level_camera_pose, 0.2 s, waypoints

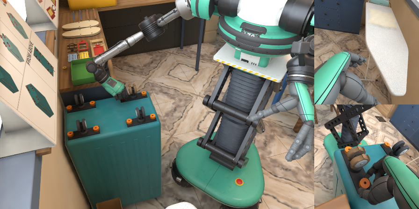R -193 836 964, 12 97 22, 86 1 -51, 13, tips 16 27 124, 15 66 125, 7 44 67, -10 41 59, -22 40 53. L 260 459 380, -67 70 -23, -51 -21 84, 96, tips 15 12 123, 21 -106 124, 4 -106 125, -13 -107 122, -28 -104 102. Base. Camera 1568, -1 68 73, 100 2 0
R452709491512597522586501449013t500500500i500500500m500500500r500500500l500500500 L565615345433570477449479584096t500500500i500500500m500500500r500500500l500500500 B500500500

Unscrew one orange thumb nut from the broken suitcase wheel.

R452709491522597512546501411015t501497500i500502500
